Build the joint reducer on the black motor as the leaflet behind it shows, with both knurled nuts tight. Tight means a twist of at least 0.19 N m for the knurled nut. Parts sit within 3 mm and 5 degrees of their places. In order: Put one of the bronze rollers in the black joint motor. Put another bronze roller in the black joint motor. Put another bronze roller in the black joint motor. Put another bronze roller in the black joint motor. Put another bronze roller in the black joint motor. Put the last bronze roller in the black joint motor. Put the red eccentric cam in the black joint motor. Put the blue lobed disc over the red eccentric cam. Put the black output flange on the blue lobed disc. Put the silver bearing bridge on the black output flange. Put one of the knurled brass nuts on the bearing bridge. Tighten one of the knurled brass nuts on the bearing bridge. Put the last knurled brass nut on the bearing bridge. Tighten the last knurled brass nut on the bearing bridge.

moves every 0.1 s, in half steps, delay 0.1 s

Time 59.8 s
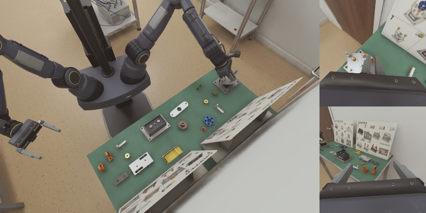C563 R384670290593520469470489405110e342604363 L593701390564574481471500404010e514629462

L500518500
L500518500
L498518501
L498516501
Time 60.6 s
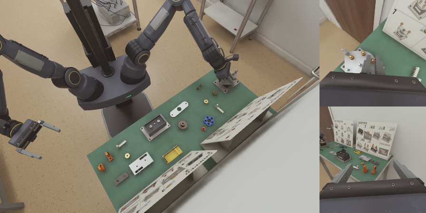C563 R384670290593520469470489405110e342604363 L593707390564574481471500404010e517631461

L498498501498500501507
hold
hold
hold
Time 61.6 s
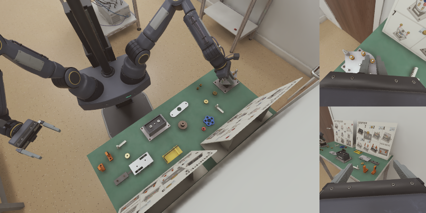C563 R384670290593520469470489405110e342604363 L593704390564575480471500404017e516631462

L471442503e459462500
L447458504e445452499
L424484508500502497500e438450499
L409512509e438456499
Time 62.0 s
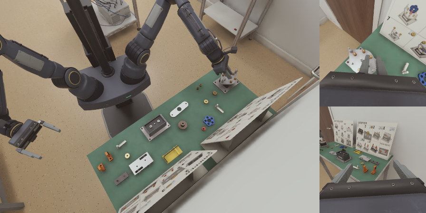C563 R384670290593520469470489405110e342604363 L585695390564574480471500404017e508623462

L399532510500502500500e456482515
L399544510e487522547
L407546509500502500500e516556567
L421550507e528562557
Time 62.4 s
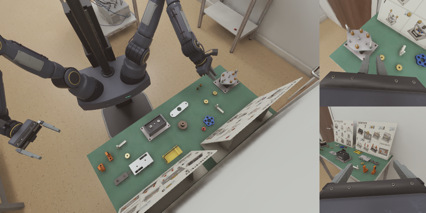C563 R383670290593520469470489405110e342604363 L565701392564574479469500405017e499619466

L438548504e527542527
L458544503
L474536503
L488520502
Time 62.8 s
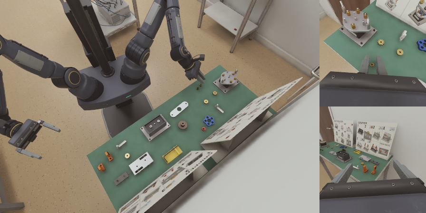C563 R384670290593520469470489405110e342604363 L554711393564574479469500405017e504629473

L497506500
hold
hold
L500510503
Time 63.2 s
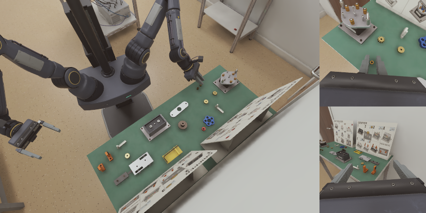C563 R384670290593520469470489405110e342604363 L553712393564574479469500405017e506630472

L500522503
L500528503
L500526500
L498524501
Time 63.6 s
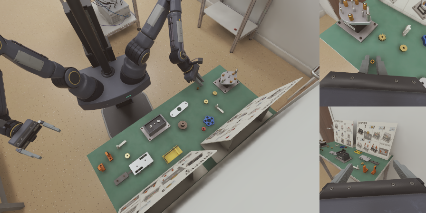C563 R384670290593520469470489405110e342604363 L553717394564574479469500405017e508632472

L498520501
L498512501
hold
hold
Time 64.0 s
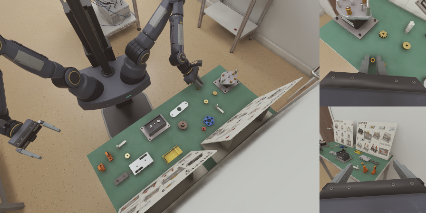C563 R384670290593520469470489405110e342604363 L553721394564574479469500405017e512636472

L498498501500500500482
hold
hold
hold
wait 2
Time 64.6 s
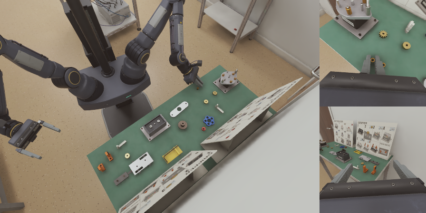C563 R384670290593520469470489405110e342604363 L553720394564574479469500405010e512636472

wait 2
L500484500
L503466500
L513456507
L529454513500498500500
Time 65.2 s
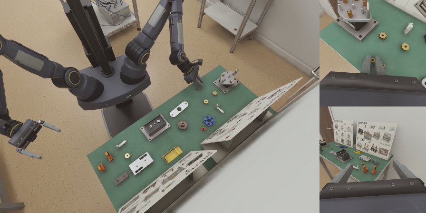C563 R384670290593520469470489405110e342604363 L553717394564574479469500405010e509633472

L549452519499494498500e466476502
L566450524499488498500e476482502
L578452529500486500500e485488497
L582452531500486500500e495490494
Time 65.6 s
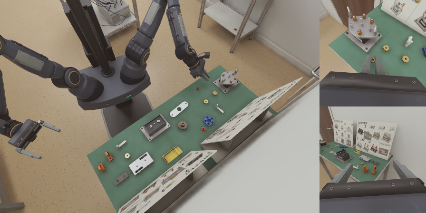C563 R384670290593520469470489405110e342604363 L563708397565574482473500404010e502627472

L583456533500484500500e504496492
L582464531499484498500
L575478529499488498500
L561494525502492499500
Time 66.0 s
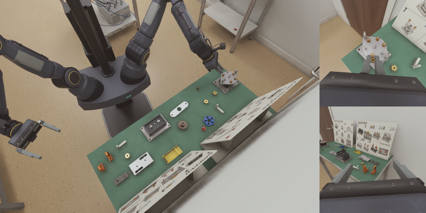C563 R384670290593520469470489405110e342604363 L580699403566574489484500401010e502626471

L544510519
L526518510
L509514505
hold
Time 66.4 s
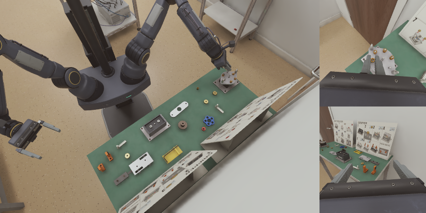C563 R384670290593520469471489405110e342604363 L590700407567574492487500401010e507629470

hold
hold
L497504500
L497512500
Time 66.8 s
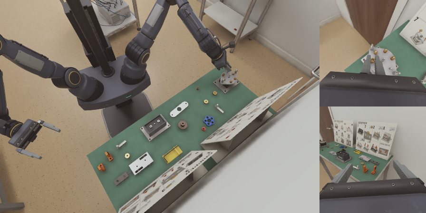C563 R384670290593520469470489405110e342604363 L591701407567574492487500401010e507629470

L497516500
L498518501e511514507
L498518501
L498516501
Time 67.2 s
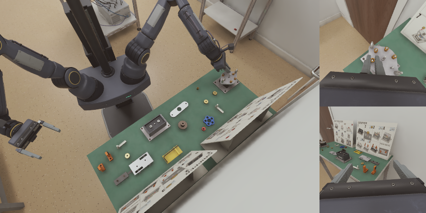C563 R384670290593520469471489405110e342604363 L590705407567574492487500401010e509631470

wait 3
L500500500500500500510
L500500500500500500507
hold
hold
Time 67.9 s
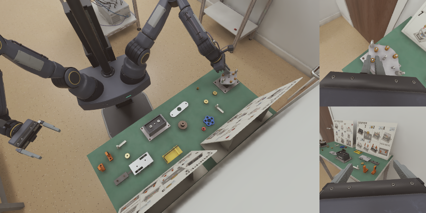C563 R384670290593520469470489405110e342604363 L590706407567574492487500401010e510632471

hold
L498498501
hold
hold
hold
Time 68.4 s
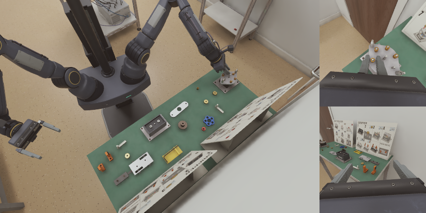C563 R384670290593520469470489405110e342604363 L590707407567574492487500401017e510632471

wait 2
L497480500
L496462498
L481458492
L465468485500500503508e476476496
